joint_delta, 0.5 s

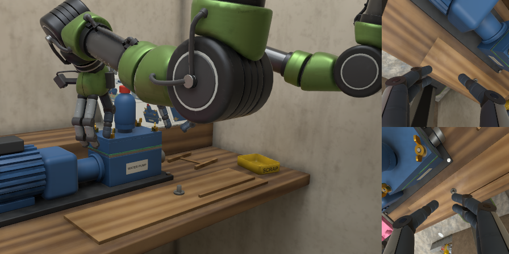R joints -11 2 103 37 -71 131, 521 -53 181, 8 15 -99, -52 -84 -17, 25, tips 0 -22 145, 12 20 146, -12 20 146. L joints 5 0 107 39 -87 122, 499 181 187, 1 -7 -100, 52 -85 7, 50, tips 0 34 146, 12 -33 147, -12 -33 147. Torso joints 729. Base. Camera -200 574 375, 71 -67 -21, -68 -73 3

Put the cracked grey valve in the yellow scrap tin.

R411479375372646601501t500500500i500501500m500500500 L501447563428530570499t500500500i500500500m500499500 B500500500
